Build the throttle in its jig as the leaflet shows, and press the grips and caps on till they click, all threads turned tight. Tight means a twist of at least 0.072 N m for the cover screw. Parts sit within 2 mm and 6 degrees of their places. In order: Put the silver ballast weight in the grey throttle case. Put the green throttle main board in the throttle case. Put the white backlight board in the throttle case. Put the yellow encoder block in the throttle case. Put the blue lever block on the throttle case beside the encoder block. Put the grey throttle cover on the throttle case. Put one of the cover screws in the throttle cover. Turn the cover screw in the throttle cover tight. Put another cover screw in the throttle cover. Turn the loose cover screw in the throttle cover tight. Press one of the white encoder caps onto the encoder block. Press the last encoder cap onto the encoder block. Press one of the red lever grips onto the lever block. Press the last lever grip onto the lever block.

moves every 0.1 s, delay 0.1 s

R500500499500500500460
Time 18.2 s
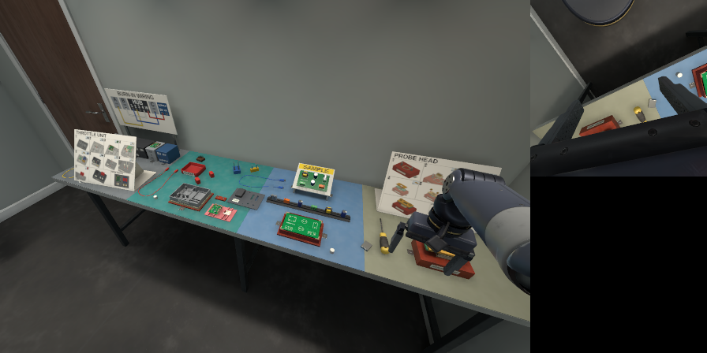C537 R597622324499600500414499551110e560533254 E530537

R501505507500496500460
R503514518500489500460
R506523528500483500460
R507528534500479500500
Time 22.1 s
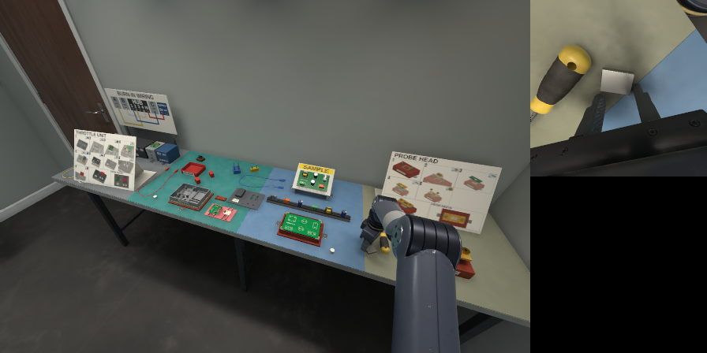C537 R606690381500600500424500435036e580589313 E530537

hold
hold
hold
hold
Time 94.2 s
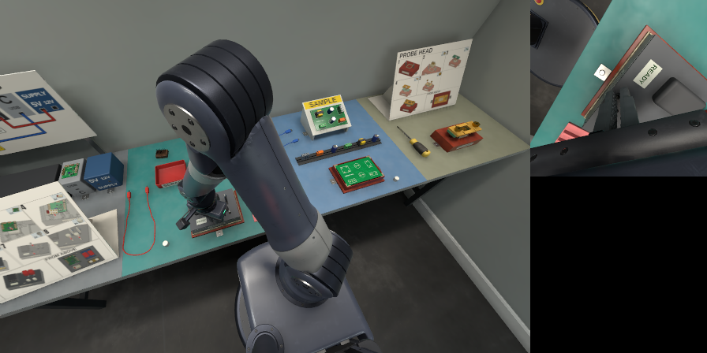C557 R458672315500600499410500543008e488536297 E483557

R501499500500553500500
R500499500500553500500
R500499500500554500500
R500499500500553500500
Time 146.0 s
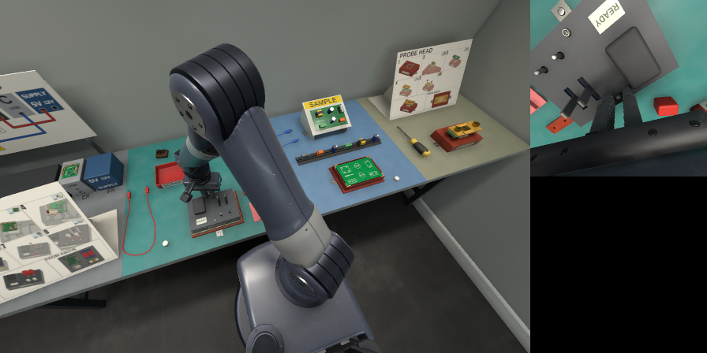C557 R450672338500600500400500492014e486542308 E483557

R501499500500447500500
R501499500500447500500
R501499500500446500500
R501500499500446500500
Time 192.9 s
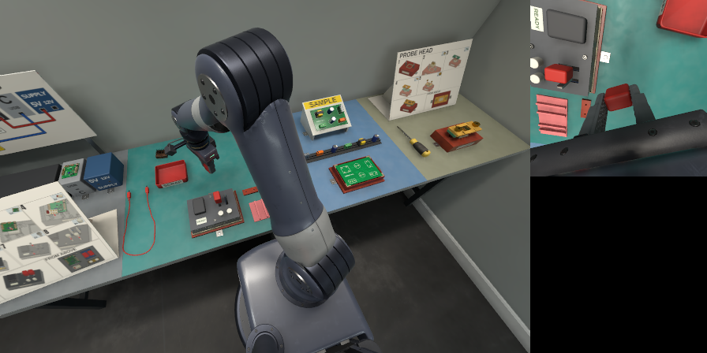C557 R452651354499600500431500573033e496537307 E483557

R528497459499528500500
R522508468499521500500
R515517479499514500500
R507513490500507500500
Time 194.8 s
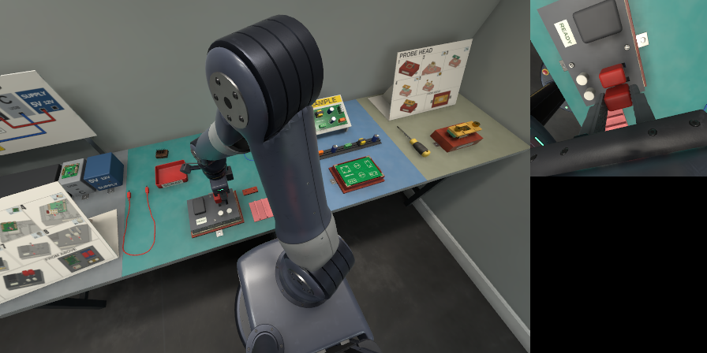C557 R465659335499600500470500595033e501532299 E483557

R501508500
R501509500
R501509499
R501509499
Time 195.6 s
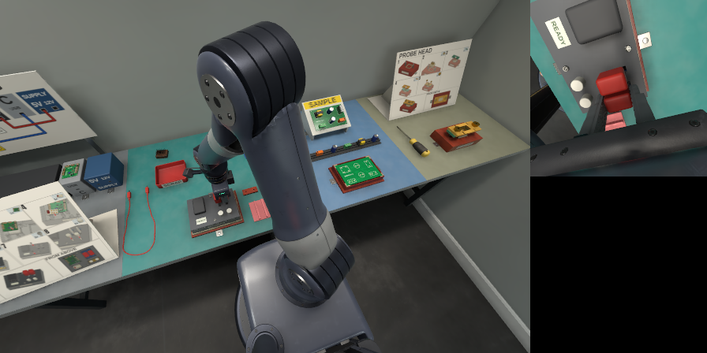C557 R464665335499600500470500595033e497535303 E483557

hold
R501505500
R501502500
R501499500
R501496500
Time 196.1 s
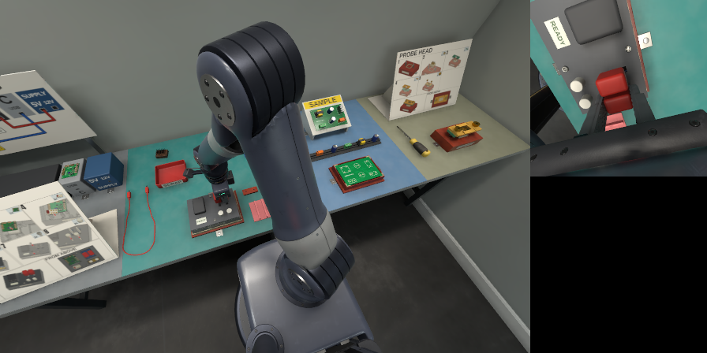C557 R464665335499600499470500595033e497535303 E483557

hold
hold
hold
R501501500
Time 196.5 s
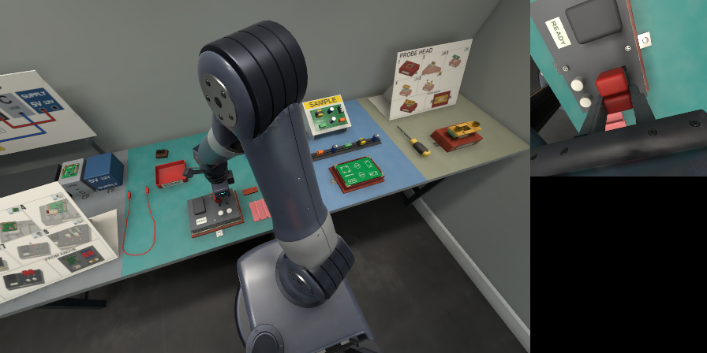C557 R465664335500600500470500595033e498534303 E483557

R501503500500500500512
R501503500
hold
hold
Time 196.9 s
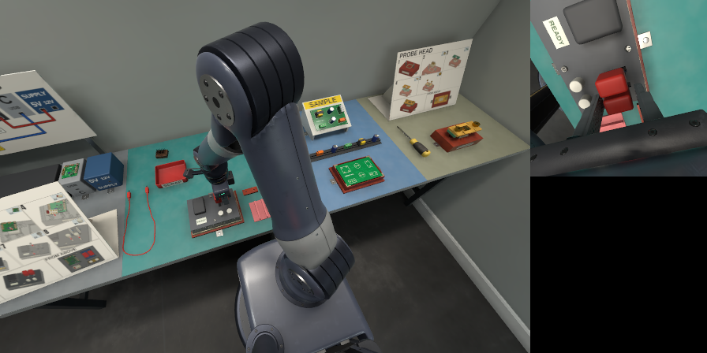C557 R465665335500600500470500595045e497535303 E483557

R501497499500500500540
R500486499500500500540
R501473500500500500540
R501462499500500500537
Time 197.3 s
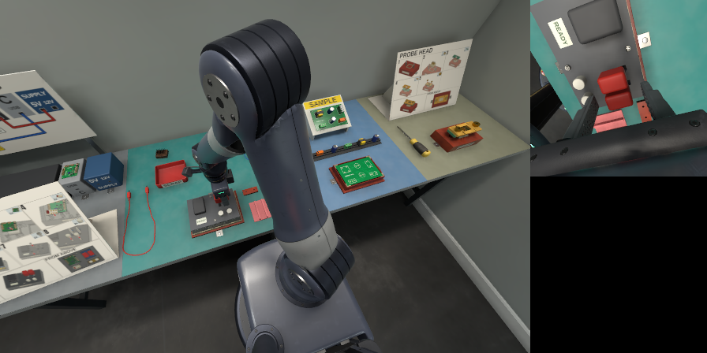C557 R465661335500600500470500595067e498534302 E483557

R502457497
R504457490
R507461482
R509471476
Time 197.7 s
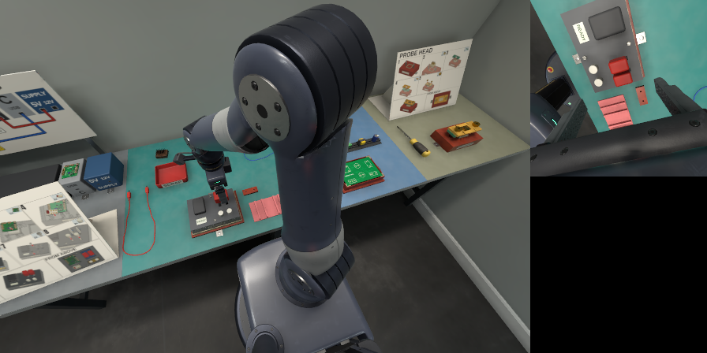C557 R466643332500600500470500595100e509527291 E483557

R508482477
R505493486
R502498495
hold
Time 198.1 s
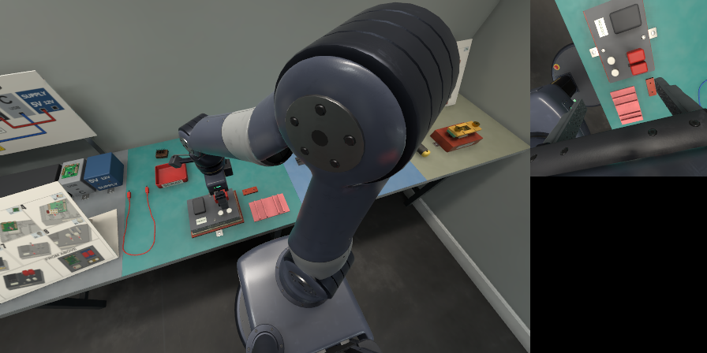C557 R468636324500600500470500595100e518524281 E483557

hold
hold
hold
hold
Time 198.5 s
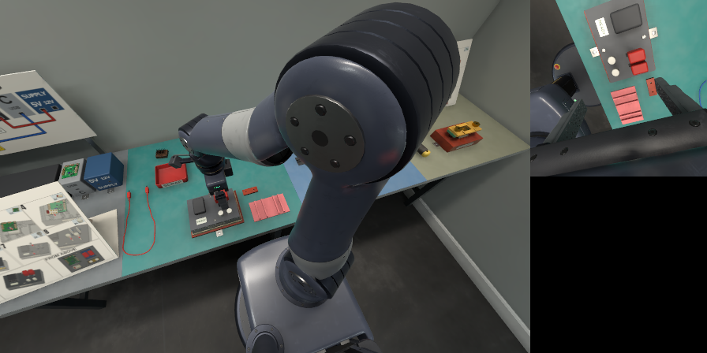C557 R468636324500600499470501595100e518524281 E483557

hold
hold
hold
hold
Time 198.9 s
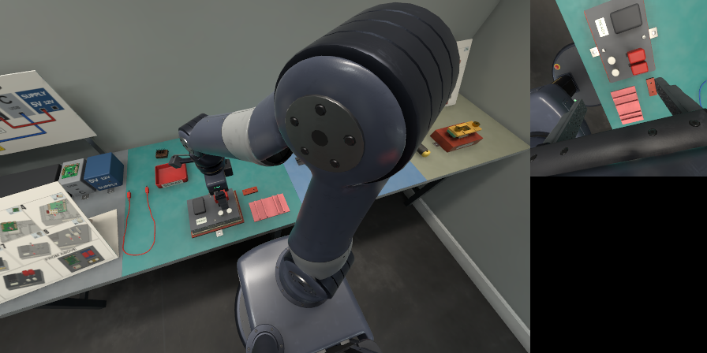C557 R468636324500600499470501595100e518524281 E483557

done
